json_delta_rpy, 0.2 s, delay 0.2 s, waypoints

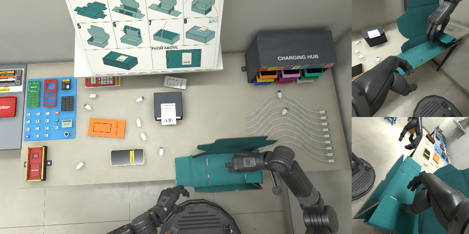R 442 -129 894, 0 -3 -100, 2 100 -3, 46, tips 15 13 124, 24 74 125, 6 74 126, -10 40 66, -21 39 60. L 325 99 888, -19 -51 -84, -96 26 6, 31, tips 15 -24 124, 24 -69 125, 6 -70 125, -10 -40 66, -21 -39 60. Base. Camera 421 124 1984, 22 -1 -98, -6 -100 0

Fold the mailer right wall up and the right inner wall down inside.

{"right": {"position": {"x": 0.2, "y": -7.6, "z": -2.5}, "rotation": {"roll": 2.7, "pitch": 0.2, "yaw": 0.3}, "grip": 0.17, "thumb": {"thumb_x": -0.8, "thumb_y": 16.4, "thumb_z": 0.1}, "index": {"index_x": 0.1, "index_y": -13.7, "index_z": 0.1}, "middle": {"middle_x": 0.0, "middle_y": -13.0, "middle_z": 0.0}, "ring": {"ring_x": 0.0, "ring_y": 0.0, "ring_z": -0.2}, "little": {"little_x": 0.2, "little_y": -0.1, "little_z": 0.1}}, "left": {"position": {"x": 8.7, "y": -46.6, "z": 34.3}, "rotation": {"roll": 8.4, "pitch": 2.6, "yaw": 7.0}, "grip": 0.35, "thumb": {"thumb_x": 0.1, "thumb_y": 1.5, "thumb_z": 0.0}, "index": {"index_x": 0.0, "index_y": -1.2, "index_z": -0.1}, "middle": {"middle_x": 0.0, "middle_y": -0.9, "middle_z": 0.0}, "ring": {"ring_x": 0.2, "ring_y": 0.0, "ring_z": 0.4}, "little": {"little_x": 0.3, "little_y": 0.5, "little_z": 0.2}}, "base": {"forward": 0.0, "left": 0.1, "turn_left": 0.0}}
